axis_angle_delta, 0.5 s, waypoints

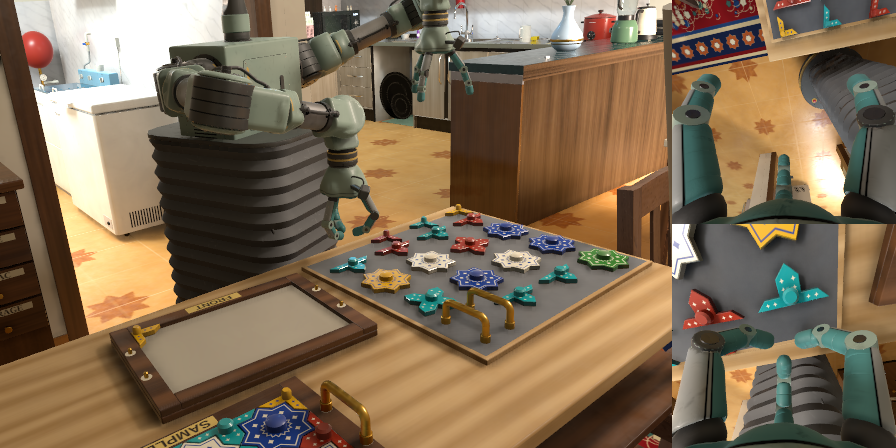R 398 -159 64, 0 -1 -100, -89 -45 0, 26, tips 0 -21 132, 19 11 133, -18 10 132. L 420 244 298, 0 0 -100, 0 -100 0, 142, tips 0 82 147, 71 -41 147, -71 -41 147. Base. Camera 1006 -1123 507, -51 79 -34, 85 53 -6

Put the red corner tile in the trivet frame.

right position: 2.1 13.6 -0.7; rotation: 0.04 -0.01 -1.00 12.4; gripper: 2.6; thumb: 0.0 0.0 0.0; index: 0.0 0.0 0.0; middle: 0.0 0.0 0.0
left position: 0.0 0.1 0.0
